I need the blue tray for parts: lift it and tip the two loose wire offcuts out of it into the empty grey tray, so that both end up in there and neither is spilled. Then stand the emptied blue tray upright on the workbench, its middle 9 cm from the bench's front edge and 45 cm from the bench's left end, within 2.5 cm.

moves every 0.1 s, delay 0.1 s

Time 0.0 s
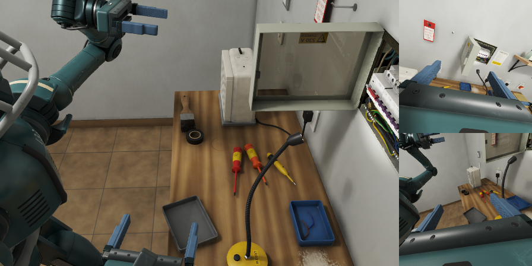C541 R483629340515517597599501485110e442686280 L480581439599510490491489401110e426625501

hold
L504506499500500501500
L511515498501500504500
L518524498501499506500
L523531497501499508500
L526537496501500509500
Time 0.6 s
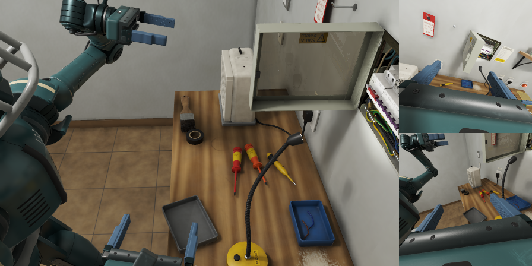C541 R483629340515517597599501485110e442686280 L485588438598516490492489401110e426627501

L530542496500500510500
L531546497500499510500
L531547497500499510500
L530546497499500510500
L530546497498500510460
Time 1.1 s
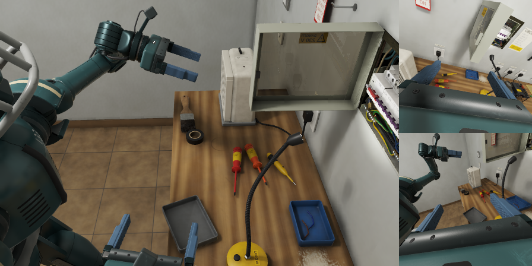C541 R483629340515517597599501485110e442686280 L501612436594534491495488401110e429635500

L530547497498500509460
L530547497498500508460e504513496
L529546498497500508460e504513496
L529546498497500508460
L530547498497500508460
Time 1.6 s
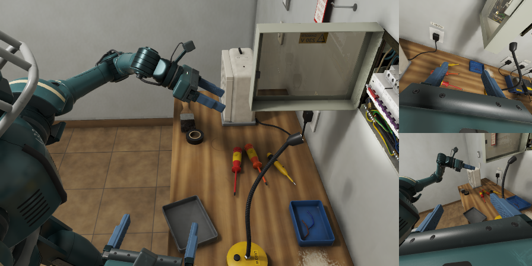C541 R483629340515517597599501485110e442686280 L517637435587548489497483402073e432643498

L530546497497501507464
L529545497497500507500
L530545496497500507500
L531544493497500507500
L532543491498500506500
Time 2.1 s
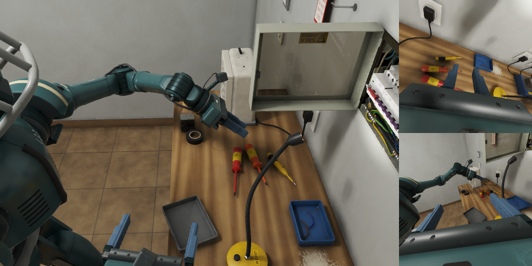C541 R483629340515517597599501485110e442686280 L533662433580559486499477403033e438653492

L532541487500500506500
L533538484502500506500
L535534479504500505500
L535530475505500504500e530502462
L534526472507500504500
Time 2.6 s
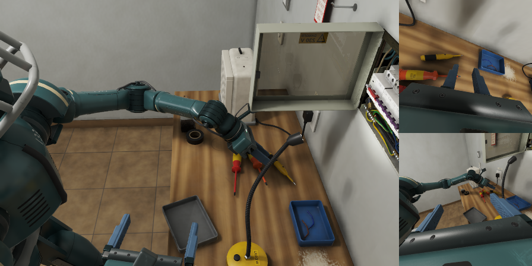C541 R483629340515517597599501485110e442686280 L550683425573568487502479402033e450660478

L533520470509500503500
L530514469510499503500
L524509472509499502500
L518505478508500501500
L514502484506500500500
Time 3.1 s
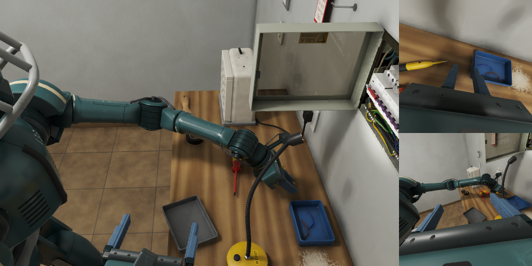C541 R483629340515517597599501485110e443686280 L566692410568573498503495400033e464657454

L509500490504500500500
L503499495
hold
hold
L501501499
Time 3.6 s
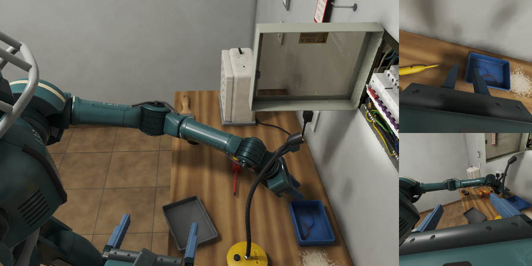C541 R483629340515517597599501485110e443686280 L568693407568573502503500400033e467655445

L503507495500501500500
L506512490500503500500
L511517492
L514518497
L513516500
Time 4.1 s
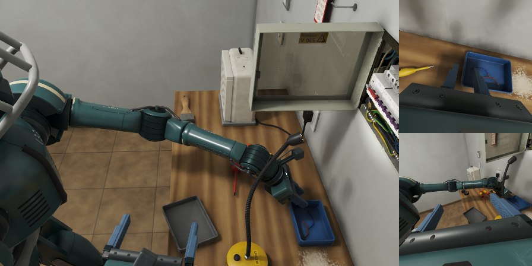C541 R483629340515517597599501485110e442686280 L572699404568573500500500400033e468655440

L510512500
L508509500
L507506500
L504503500
hold
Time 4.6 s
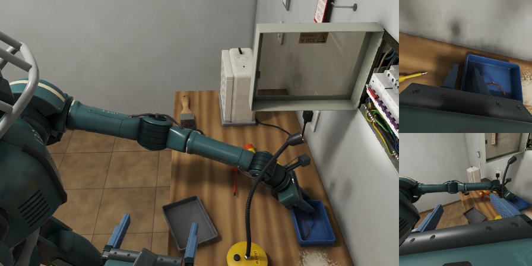C541 R483629340515517597599501485110e442686280 L577704404568573500500500400033e469654429

hold
L500502500500500500467
hold
hold
hold
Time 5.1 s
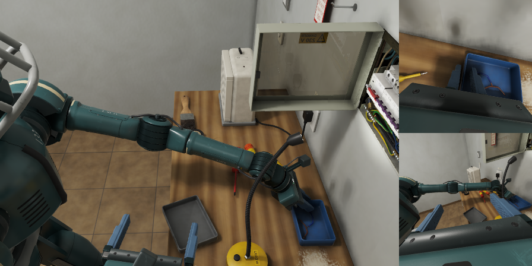C541 R483629340515517597599501485110e442686280 L577704404568573500500500400018e469653428

hold
hold
hold
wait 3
L500493501
L499486501
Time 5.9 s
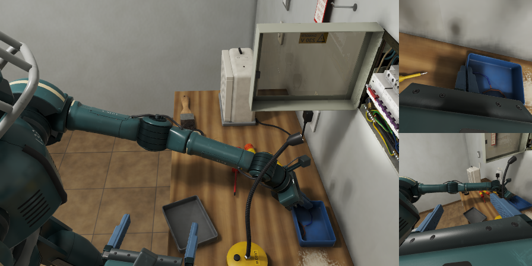C541 R483629340515517597599501485110e442686280 L577704404568573500500500400002e469653428

L495481503499502500500
L491482505499503500500
L493489505499503500500
hold
L500500499
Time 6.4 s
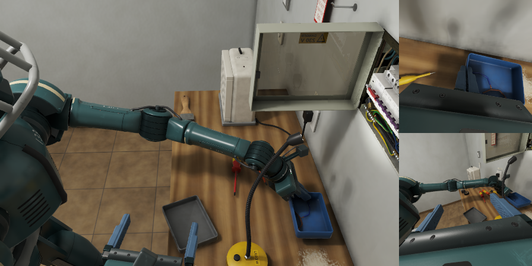C541 R483629340515517597599501485110e443686280 L574697406568573497497499400002e469654438

hold
L499499500
L495497501499501500500
L490495502499503500500
L484493503499506500500
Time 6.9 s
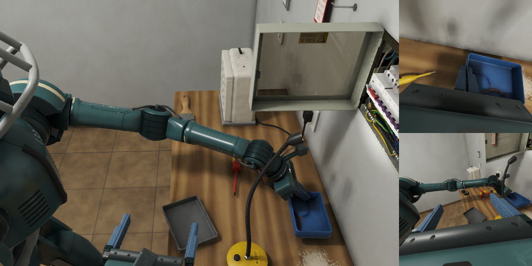C541 R483629340514517597599501485110e442686280 L573696405568573496496499400002e468654440

L478492503498509501500
L472493503498512501500
L469493503499516500500
L470495503500518500500
L473496502501518500500
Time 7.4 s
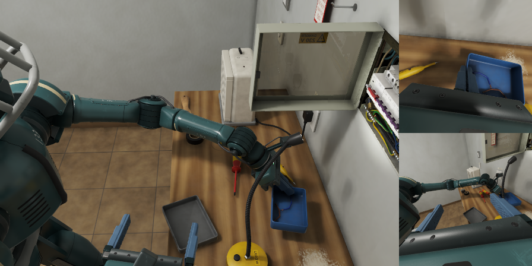C541 R483629340514517597599501485110e442686280 L561692407566573482478496403002e462658458

L477497500502518500500
L481497499502519499500
L484497499503518498500
L485498498503518498500
L486498496504518497500
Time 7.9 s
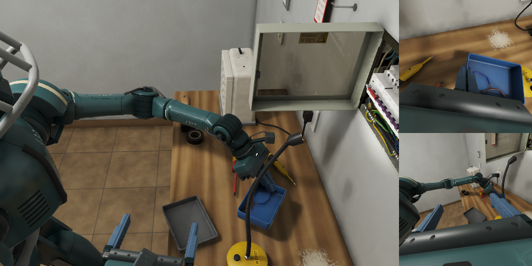C541 R483629340514517597599501485110e442686280 L549690407558573464447500415002e456658470

L487497495504517496500
L487496494505517496500
L488495492505516495500
L489494491505516494500
L490494490505516493500
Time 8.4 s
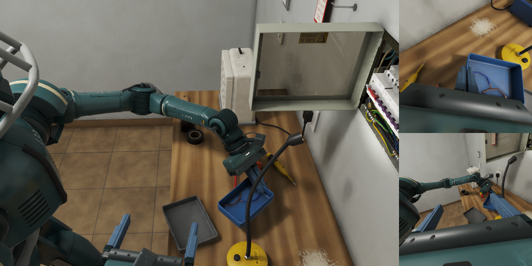C541 R483629340515517597599501485110e442686280 L542688404550573453424511436002e454658473

L490493489505516492500
L490492488505515492500
L490491488504514491500
L490490487504514490500
L490490487504514489500
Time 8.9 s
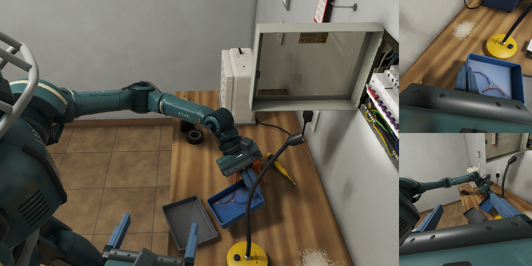C541 R483629340515517597599501485110e442686280 L537684398546570446412528461002e454657474

L490489487504513489500
L490490488503512489500
L491490488502511489500
L492492490502509490500
L493494493501507492500
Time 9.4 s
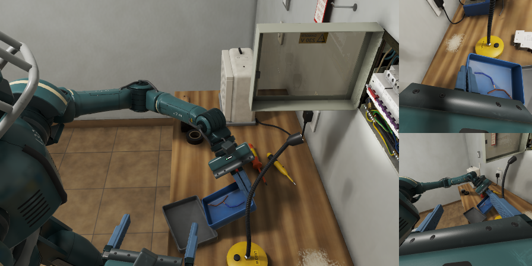C541 R483629340515517597599501485110e442686280 L532679391547564440414548485002e453657476

L495497496
L498499499500501499500
hold
hold
L497497497500503496500
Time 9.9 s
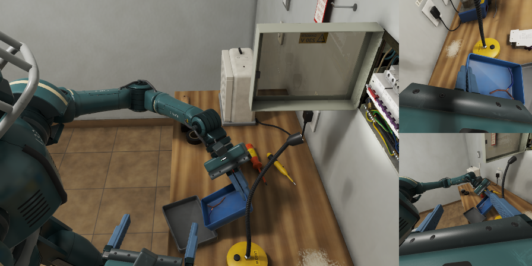C541 R483629340515517597599501485110e442686280 L530677389548562437417555491002e452657477

L493494494501506492500
L490492492501508489500
L488490491500509488500
L486490492500509486500
L484490493500509485500
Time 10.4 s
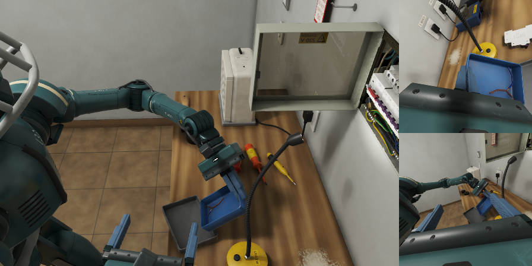C541 R483629340515517597599501485110e442686280 L525673386550554432427568501002e450658478

L483491494499508484500
L483492495498508483500
L483493496498507483500e486503512
L483493497498506483500
L482495499497505483500
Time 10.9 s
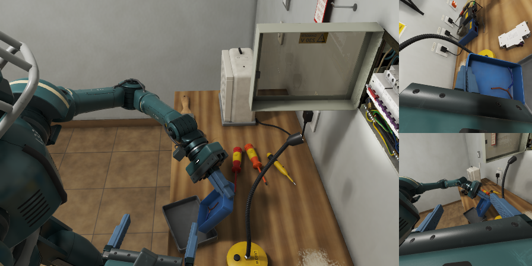C541 R483629340514517597599501485110e442686280 L516669383554537424452587508002e444661484

L481497501497505483500
L480497502497504483500
L480497502497503483500
L480499503496502482500
L480500504496502482500
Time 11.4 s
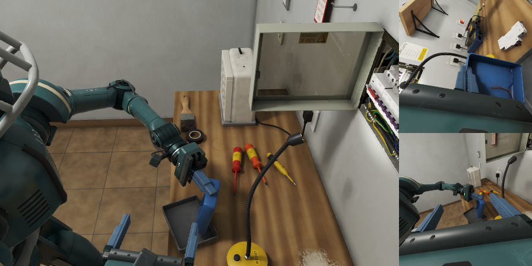C541 R483629340514517597599501485110e442686280 L506667384556515418482598505002e434665489

L480500504496502482500
L480501504496502482500
L480503505495501483500
L479503505495501483500
L479504504496500482500
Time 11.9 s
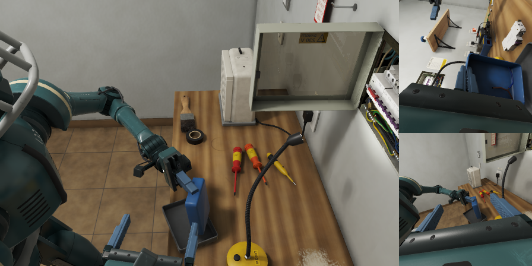C541 R483629340514517597599501485110e442686280 L495667386555490417515599498002e421673492

L480504504496500482500
L482505505496500484500e488505501
L484505504496500486500e494500502
L488504503497500489500
L491503502498500491500
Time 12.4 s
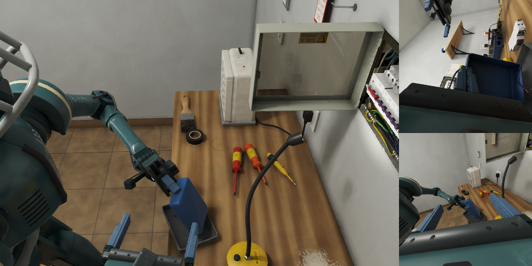C541 R483629340515517597599501485110e442686280 L485669388549468418543590491002e413677492

L494503502499500495500
hold
L500500500
hold
hold
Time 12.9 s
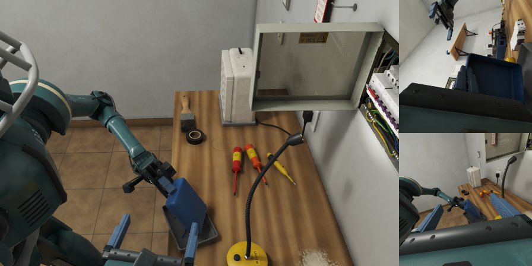C541 R483629340515517597599501485110e442686280 L483670389547465419548587490002e412678492

hold
L505495499501500504500
L510490498502500509500
L514487497503499513500
L516487497503497515500
L517488497503496516500
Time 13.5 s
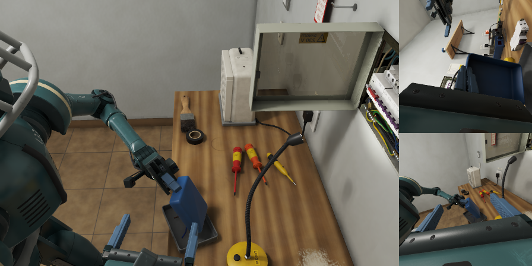C541 R483629340515517597599501485110e442686280 L487667388551472418538592492002e413676492

L518489498504495516500
L518491499503494516500
L518493501502493517500
L520496504502492517500
L521497506502491517500e511522470
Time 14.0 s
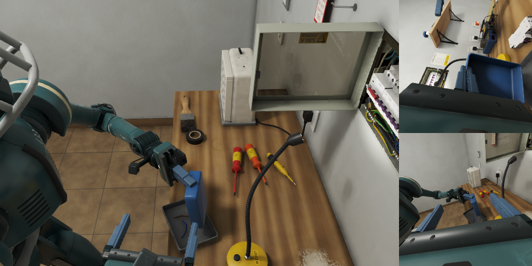C541 R483629340515517597599501485110e442686280 L496661388564494423510600500002e414687483

L520498508501490517500
L519499509501489516500
L519500511500489516500
L519502512499489516500
L518503515499488515500
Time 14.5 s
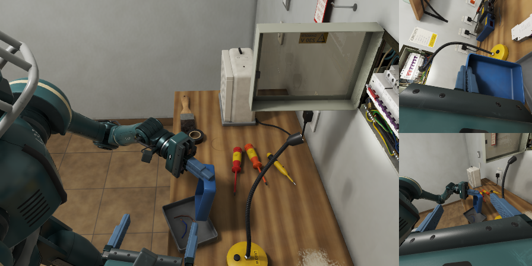C541 R483629340515517597599501485110e442686280 L507661392575516436479598500002e422694470

L516503516498488514500
L515504518497488514500
L515505520497487514500
L513506521497487514500
L511506523496487513500
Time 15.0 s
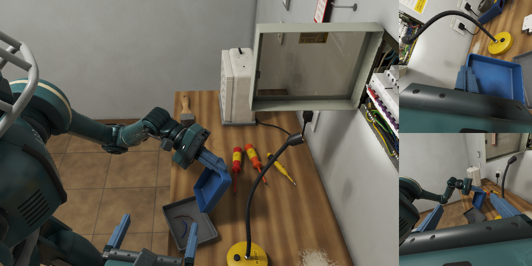C541 R483629340515517597599501485110e442686280 L516663401581535452455588488002e430693465

L510507524495486513500
L509507525494486512500e507499494
L507507525494486511500e505500494
L505508526494486511500e503500496
L503509527493486511500
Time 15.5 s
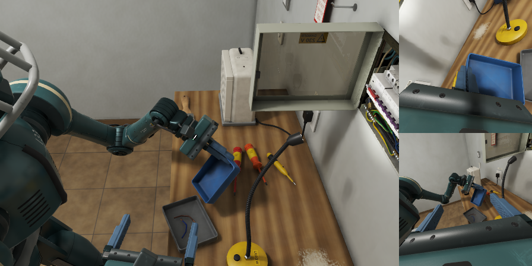C541 R483629340515517597599501485110e442686280 L521667414581550468441574467002e434692462

L501509527492486511500
L500510527492486510500
L499510527492485509500
L496511527492485509500
L494512526491485508500
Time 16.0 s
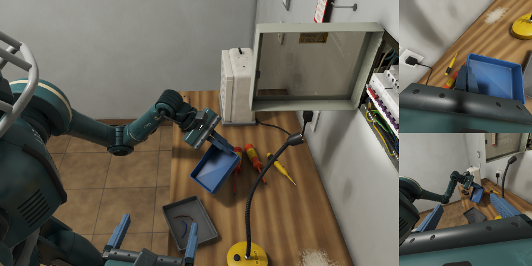C541 R483629340515517597599501485110e442686280 L521672429577561481441556442002e434692463

L493512526490485508500e491500511
L492512525490485507500e489500513
L490513524490486507500e486499516
L488514523490486506500e484501513
L487515522489485505500
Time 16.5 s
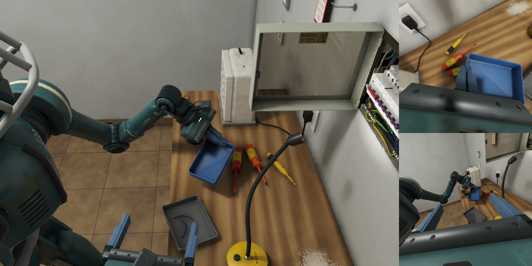C541 R483629340515517597599501485110e442686280 L517678442572569489454536419002e428693468

L485517520488485505500
L484519518488486505500
L483522516488487504500
L483524513489488503500
L484525510490489502500
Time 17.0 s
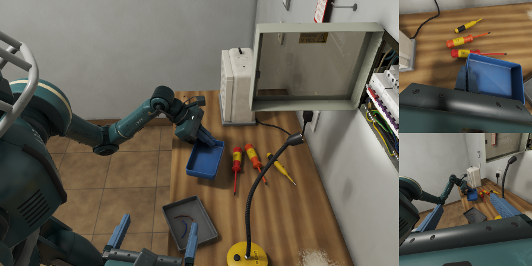C541 R483629340514517597599501485110e442686280 L509688453568573493475513404002e417698468

L487525507492492502500
L491523504495495501500e479510489
L495519502497498500500
L497515500499499500500
L499508500
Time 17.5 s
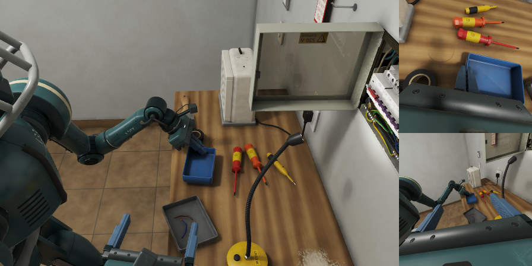C541 R483629340515517597599501485110e442686280 L502700456568573492488501401002e405703463

hold
hold
L500500500499500500500
hold
hold
L500502500
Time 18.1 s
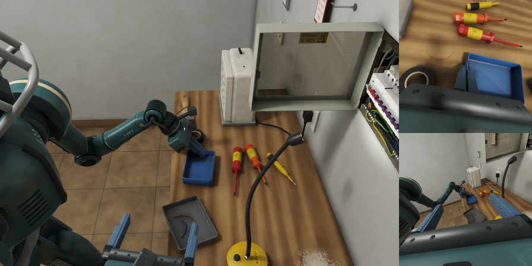C541 R483629340515517597599501485110e442686280 L502702456568573492488500401002e404704462

L500504500500500500522
hold
hold
hold
hold
